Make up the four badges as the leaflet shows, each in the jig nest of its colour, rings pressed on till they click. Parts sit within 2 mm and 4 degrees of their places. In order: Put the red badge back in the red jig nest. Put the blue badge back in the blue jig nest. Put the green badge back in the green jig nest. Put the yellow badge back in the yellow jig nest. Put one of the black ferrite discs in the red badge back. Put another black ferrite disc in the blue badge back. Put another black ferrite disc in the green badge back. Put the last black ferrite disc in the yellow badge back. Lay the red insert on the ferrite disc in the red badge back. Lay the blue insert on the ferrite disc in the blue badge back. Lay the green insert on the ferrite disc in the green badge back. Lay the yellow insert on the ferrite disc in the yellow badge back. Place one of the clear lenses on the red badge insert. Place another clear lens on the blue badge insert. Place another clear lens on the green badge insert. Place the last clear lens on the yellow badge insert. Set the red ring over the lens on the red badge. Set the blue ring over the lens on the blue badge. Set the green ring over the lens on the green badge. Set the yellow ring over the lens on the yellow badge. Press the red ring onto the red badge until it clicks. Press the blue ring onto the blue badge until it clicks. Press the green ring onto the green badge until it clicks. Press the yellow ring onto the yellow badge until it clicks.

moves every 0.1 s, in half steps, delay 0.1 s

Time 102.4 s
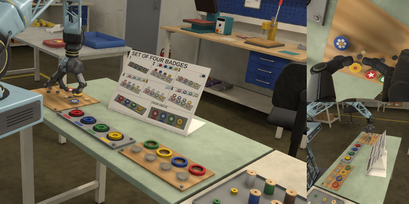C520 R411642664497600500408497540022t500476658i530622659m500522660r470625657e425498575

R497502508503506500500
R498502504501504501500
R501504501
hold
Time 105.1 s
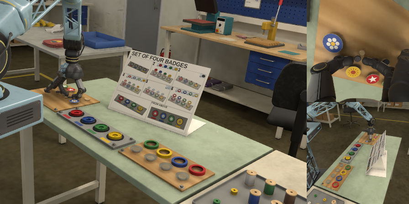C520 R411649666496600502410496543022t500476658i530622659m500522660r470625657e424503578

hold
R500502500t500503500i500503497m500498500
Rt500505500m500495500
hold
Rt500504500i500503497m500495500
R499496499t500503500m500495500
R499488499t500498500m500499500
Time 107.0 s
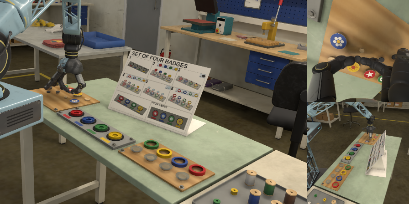C520 R411642663497600501407497537013t500480658i530616665m500516660r470616664e424497575

R513492411499478499500
R519494403499478499500
R526498402499476499500
R537500402499476499500
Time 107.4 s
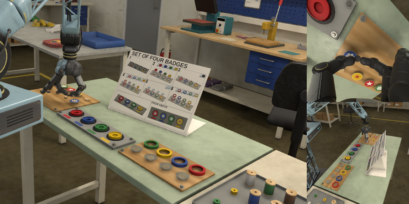C520 R413640646498600501402498521013t500480658i530616665m500516660r470616664e429486567

R540500405497476500500
R544502409497476500500
R545506417499478499500
R537508435499480499500
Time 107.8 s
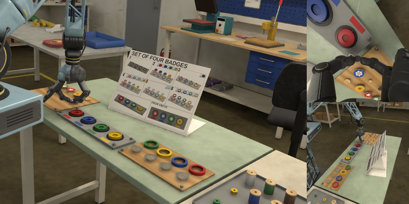C520 R423640623499600501400499501013t500480658i530616665m500516660r470616664e437476555

R528512451499482499500
R518516475499484499500
R507516490499488499500
R501512499
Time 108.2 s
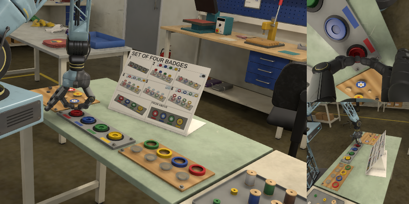C520 R429643614500600500401500487013t500480658i530616665m500516660r470616664e440476554

R500508500
hold
hold
hold
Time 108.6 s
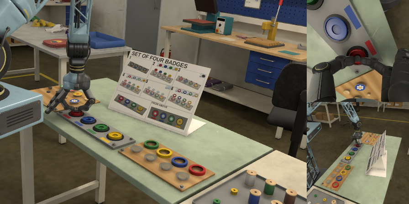C520 R429645614500600500401500486013t500480658i530616665m500516660r470616664e440476554

R500500500500498500500t500501500i500502499m500499500
Rt500499500i500501500m500499500
R501500499500500500500m500501500
hold
Rt500497500i500502499m500504500r500502498
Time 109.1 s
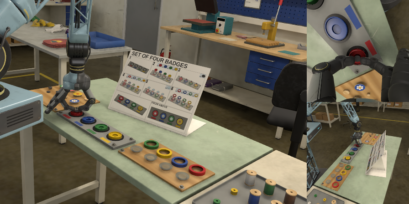C520 R429645614500600500401500485013t500480658i530617664m500516660r470616664e440476554

Ri500506495m500504500r500505496
Rt500498500i500507494r500507495
Ri500506495r500506496
Ri500504497r500503497
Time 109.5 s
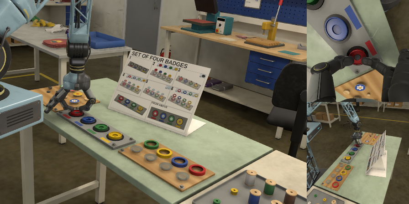C520 R429645614500600500401500485019t500477658i530620661m500520660r470621660e440476554

Ri500502498r500501499
Rr500502498
Ri500502498r500505496
Rr500504496
